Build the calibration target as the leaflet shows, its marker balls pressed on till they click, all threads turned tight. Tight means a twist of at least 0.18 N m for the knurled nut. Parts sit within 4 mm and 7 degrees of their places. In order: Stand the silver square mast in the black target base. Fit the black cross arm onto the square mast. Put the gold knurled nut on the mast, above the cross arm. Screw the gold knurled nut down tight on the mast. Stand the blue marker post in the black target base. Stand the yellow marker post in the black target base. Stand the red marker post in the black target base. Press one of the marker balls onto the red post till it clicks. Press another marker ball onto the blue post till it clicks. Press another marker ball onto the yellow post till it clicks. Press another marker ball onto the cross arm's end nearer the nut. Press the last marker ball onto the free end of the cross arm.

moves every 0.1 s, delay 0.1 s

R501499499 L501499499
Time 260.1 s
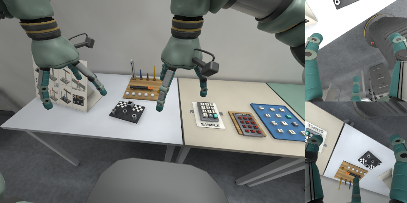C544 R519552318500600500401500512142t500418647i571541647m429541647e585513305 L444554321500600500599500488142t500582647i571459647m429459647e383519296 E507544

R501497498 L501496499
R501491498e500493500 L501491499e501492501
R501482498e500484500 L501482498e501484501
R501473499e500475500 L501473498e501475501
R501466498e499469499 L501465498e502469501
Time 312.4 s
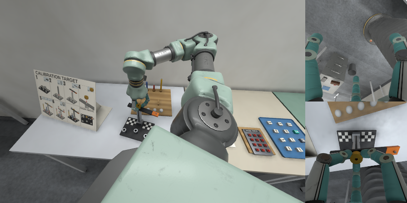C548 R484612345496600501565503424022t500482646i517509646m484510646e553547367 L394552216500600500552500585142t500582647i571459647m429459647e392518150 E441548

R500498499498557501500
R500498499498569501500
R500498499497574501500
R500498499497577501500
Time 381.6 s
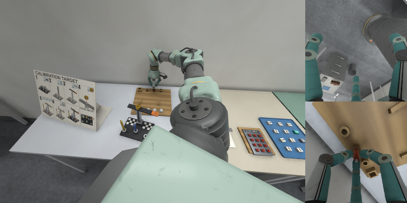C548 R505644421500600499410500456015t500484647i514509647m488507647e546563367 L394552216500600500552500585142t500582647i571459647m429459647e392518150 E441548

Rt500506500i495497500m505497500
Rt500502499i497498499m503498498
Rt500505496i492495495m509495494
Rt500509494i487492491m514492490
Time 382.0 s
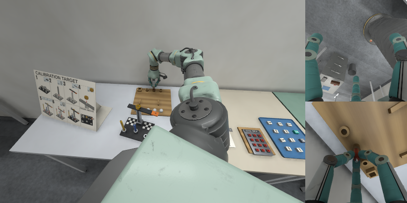C548 R505644421500600500410500456009t500488648i512507648m490506648e546563367 L394552216500600500552500585142t500582647i571459647m429459647e392518150 E441548

R501495499t500511494i486492491m514492491
R501489498
R501481498i487493492
R500474498
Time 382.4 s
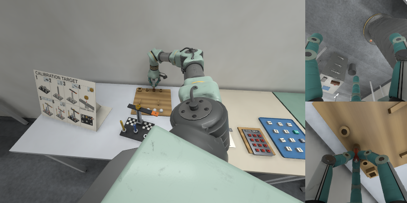C548 R505643421500600499410500456007t500488646i511506646m492505646e546563367 L394552216500600500552500585142t500582647i571459647m429459647e392518150 E441548

R500473499
R500476499
R500480499
R501482499
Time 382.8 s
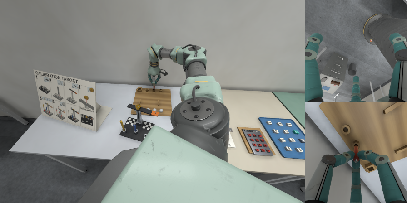C548 R505636421500600500410500456007t500488646i510506646m492505646e548560367 L394552216500600500552500585142t500582647i571459647m429459647e392518150 E441548

hold
R501491498
hold
hold
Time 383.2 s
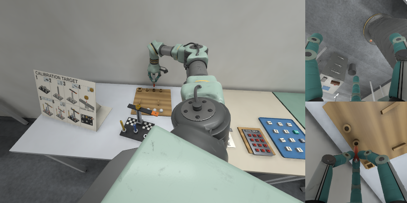C548 R505632421500600499410500456007t500488646i510506646m492505646e549559367 L394552216500600500552500585142t500582647i571459647m429459647e392518150 E441548

hold
hold
B500504500
B498515500
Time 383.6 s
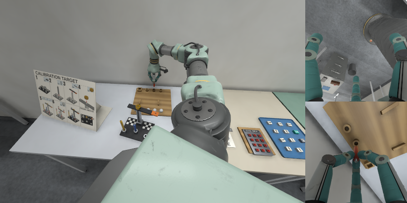C548 R505632421500600499410500456007t500488646i510506646m492505646e549559367 L394552216500600500552500585142t500582647i571459647m429459647e392518150 E441548

B496531500
B495545501
B495554501
B494556501
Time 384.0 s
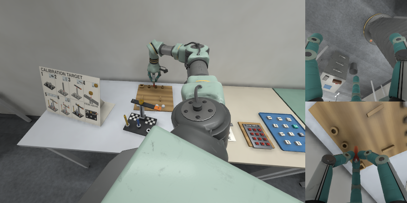C549 R504632419500600499410500456007t500488646i510506646m492505646e549558367 L394552214500600499552500585142t500582647i571459647m429459647e392519149 E441548

B494552501
R502503503 B495541501
B498525500
B499509500
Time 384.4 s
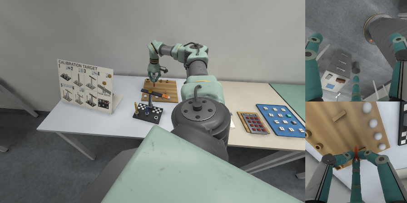C548 R505630422501600500410501456007t500488646i510506646m492505646e551559372 L395553217501600501552499585142t500582647i571459647m429459647e394518154 E441548

hold
hold
hold
Ri488492492m512493492
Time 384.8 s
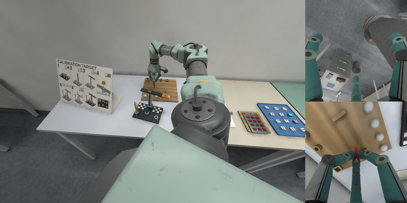C549 R505633421500600499410500456007t500488646i510506646m492505646e548559366 L394552216500600499552501585142t500582647i571459647m429459647e391518149 E441548

hold
hold
hold
hold
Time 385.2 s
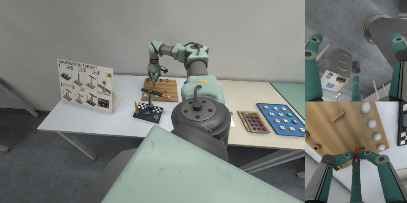C548 R505631421500600500410500456007t500488646i511506646m492505646e549559368 L394552216500600500552500585142t500582647i571459647m429459647e393518150 E441548

hold
hold
hold
hold
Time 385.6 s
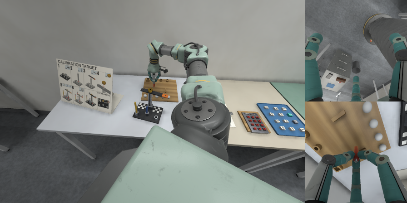C548 R505632421500600499410500456007t500488646i511506646m492505646e548559367 L394552216500600500552500585142t500582647i571459647m429459647e392518150 E441548

R500489498500502500500
R500480497500504500500
R501466494500506500500
R501455489500507500500
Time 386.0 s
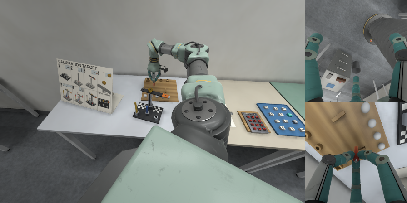C548 R505629421500600499409500458007t500488646i511506646m492505646e549558367 L394552216500600500552500585142t500582647i571459647m429459647e392518150 E441548

R501444479500508500500
R502439468500508500500
R503442455500507500500
R503449444500507500500
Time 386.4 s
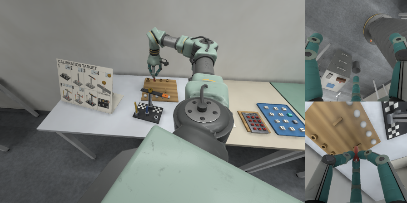C548 R505613415500600500406500466007t500488646i511506646m492505646e555553366 L394552216500600500552500585142t500582647i571459647m429459647e392518150 E441548

R504460435500507500500
R504468429500507500500
R504474426500507500500
R504478424499507500500
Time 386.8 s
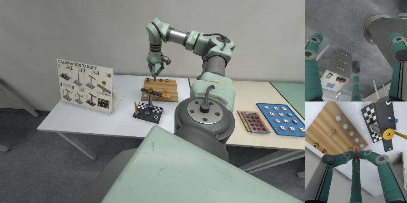C548 R506600396500600501404500473007t500488646i511506646m492505646e566549362 L394552216500600500552500585142t500582647i571459647m429459647e392518150 E441548

R504481423499508500500
R504486422499508500500
R504501425499508500500
R504519431499507500500
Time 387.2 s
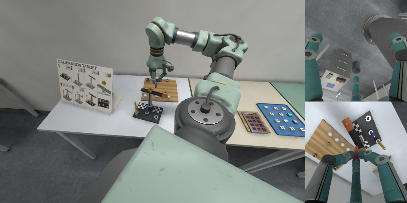C548 R507595373500600501402500481007t500488646i511506646m492505646e574548357 L394552216500600500552500585142t500582647i571459647m429459647e392518150 E441548

R504540444499507500500t500511494m511493493
R503556458499507500500
R502566472499507500500
R501571483499507500500
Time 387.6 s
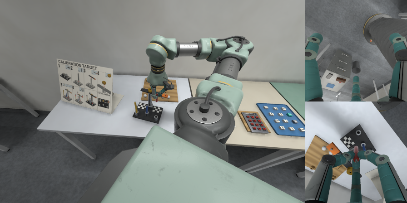C548 R507607357500600501401500488007t500488646i511506646m492505646e578548355 L394552216500600500552500585142t500582647i571459647m429459647e392518151 E441548

R501566491499507500500
R501558495500507501500
R501544497500508501500
R502531498500507501500
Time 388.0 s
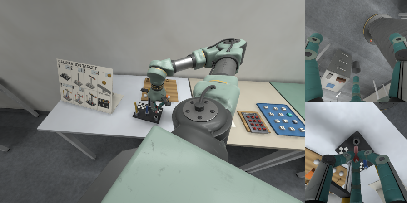C548 R507628354500600500400500496007t500488646i511506646m492505646e576549356 L394552216500600500552500585142t500582647i571459647m429459647e392518150 E441548

R501518499500505500500
R501508499500503500500
hold
hold
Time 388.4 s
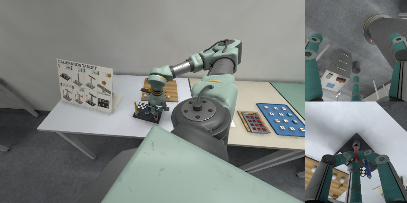C548 R508634353500600500400500501007t500488646i511506646m492505646e574551357 L394552216500600500552500585142t500582647i571459647m429459647e392518150 E441548

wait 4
R501499499
hold
hold
R500502500
R500505500
hold
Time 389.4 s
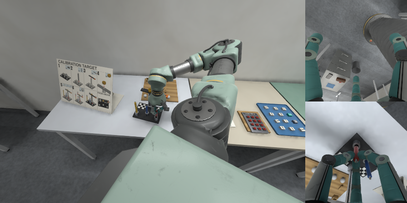C548 R508635354500600500400500502007t500488646i511506646m492505646e574551357 L394552216500600500552500585142t500582647i571459647m429459647e392518150 E441548

hold
hold
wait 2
R500500499
R500502499
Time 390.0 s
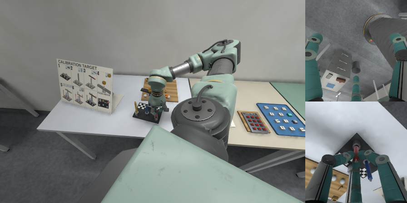C548 R508636354500600500400500502007t500488646i511506646m492505646e573551358 L394552216500600500552500585142t500582647i571459647m429459647e392518150 E441548

R500505499
R500506498
R500507498
R500507498
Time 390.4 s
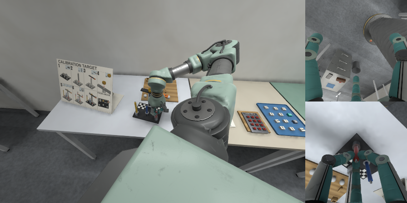C548 R507638354500600500400500502007t500488646i511506646m492505646e573551358 L394552216500600500552500585142t500582647i571459647m429459647e392518150 E441548

R500507499
R500506499
R501506500
R501506500
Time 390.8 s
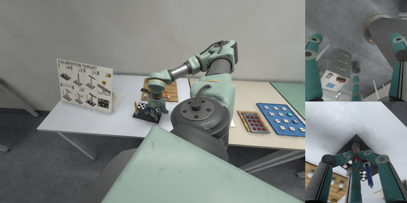C548 R507640354500600500400500502007t500488646i511506646m492505646e572552359 L394552216500600500552500585142t500582647i571459647m429459647e392518150 E441548

R501507500
R500507499
R500506499
hold
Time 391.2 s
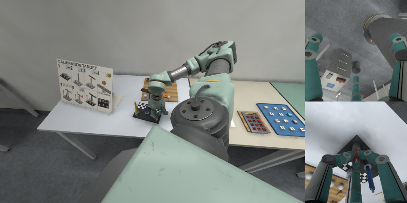C548 R507643354500600500400500502007t500488646i511506646m492505646e571553359 L394552216500600500552500585142t500582647i571459647m429459647e392518150 E441548

hold
hold
hold
R501499498t500510495i489492493m510494495
R501497498t500505498i495496497m505497498
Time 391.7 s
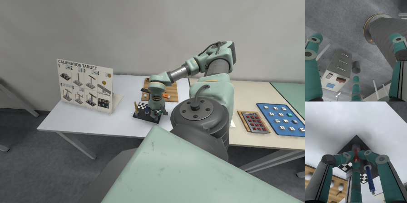C548 R507643354500600500400500502006t500488646i511506646m492505646e570553359 L394552216500600500552500585142t500582647i571459647m429459647e392518150 E441548

R501496498t500499500i501500500m499500500
R500494499t500498500i501501500m499501500
R500487499500499500500t500497500i502501500m498501500
R501479499500498500500t500497500i503502500m497502500
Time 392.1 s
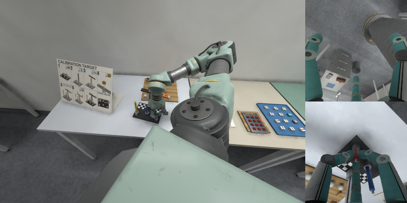C548 R507642354500600500400500501011t500486646i512507646m490506647e571553359 L394552216500600500552500585142t500582647i571459647m429459647e392518150 E441548

R502466499500497500500t500491500i508505500m490506500
R503455500500497500500t500483500i515509500m483510500
R506443501500497500500t500477500i521512500m478513500
R510435504500497500500t500474500i524514500m476514500
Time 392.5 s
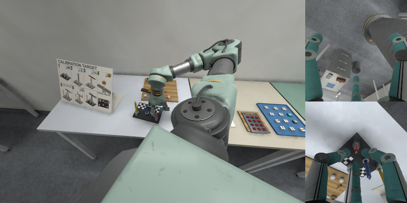C548 R508632354500600500400500499035t500473647i522513646m479512647e574551357 L394552216500600500552500585142t500582647i571459647m429459647e392518150 E441548

R518433507500497500500t500481500m481511500
R527436511500496500500
R541450517e537488469
R551467524500496500500
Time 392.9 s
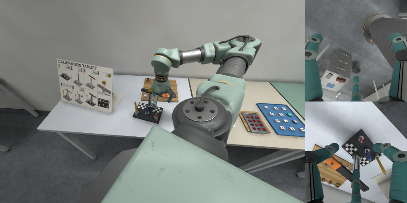C548 R513613357500600500400500495082t500451647i542524646m458525647e582546352 L394552216500600500552500585142t500582647i571459647m429459647e392518150 E441548

R556485533500497500500t500499500 L501499499
R554497542500497500500
R543504553500497500500
R529507562500497500500
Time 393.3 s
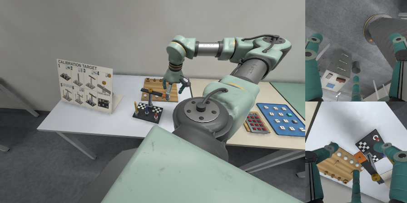C548 R529608367500600500400500492084t500450647i543525646m457525647e593542341 L394552216500600500552500585142t500582647i571459647m429459647e392518151 E441548

R514511567501496500500
R502517567501496499500
R496530559501496499500
R494544549501497499500
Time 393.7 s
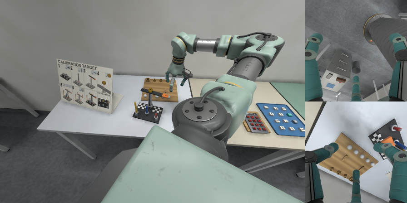C548 R534612388500600499401499488084t500450647i543525646m457525647e590542344 L394552216500600500552500585142t500582647i571459647m429459647e392518151 E441548

R495557535501497500500
R497564524501497500500
R498561514501497500500
R499554508501497500500
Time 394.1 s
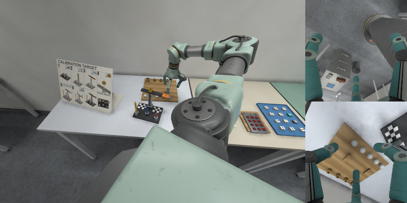C548 R532629399500600499401500485084t500450647i543525646m457525647e581546352 L394552216500600500552500585142t500582647i571459647m429459647e392518150 E441548

R500541503501497500500
R501529501501497500500
R501517499
R501508499
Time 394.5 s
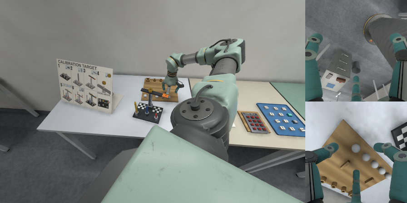C548 R532643401500600499402500481084t500450647i543525646m457525647e576550356 L394552216500600500552500585142t500582647i571459647m429459647e392518150 E441548

hold
hold
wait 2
R500503499t500508500i493496500m507496500
R500509498t500512500i490494500m510494500
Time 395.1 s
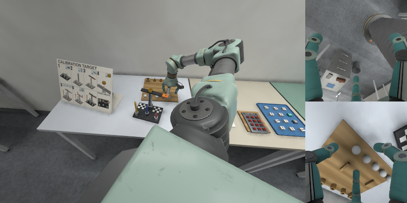C548 R532644401500600500402500481084t500450647i543525646m457525647e575550357 L394552216500600500552500585142t500582647i571459647m429459647e392518150 E441548

R500516498t500512500i490494500m510494500
R500519499t500512500i490494500m511494500
R500517499t500512500i490494500m511494500
R500513499t500512500i490494500m511493500
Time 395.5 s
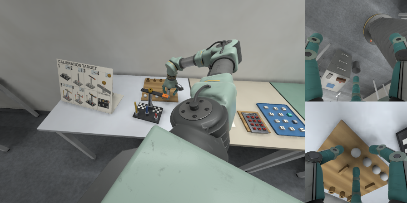C548 R532648401500600500402500481059t500463647i533519646m467519647e573551358 L394552216500600500552500585142t500582647i571459647m429459647e392518150 E441548

Rt500513500i490494500m511493500
R500503499t500513500i490494500m511493500
Rt500508500i490494500m511494499
Rt500506500i494497500m506497499
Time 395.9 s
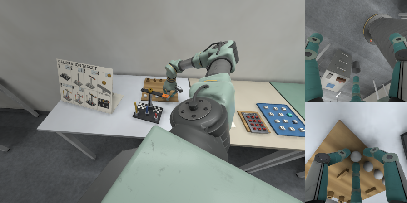C548 R532652401500600500402500481029t500479647i521512647m480511647e572552358 L394552216500600500552500585142t500582647i571459647m429459647e392518150 E441548

R500498499t500500499i496497500m502499500
Rt500507497i494496497m507496496
Rt500516492i482490489m519489489
R500497499t500522488i475486483m526485482
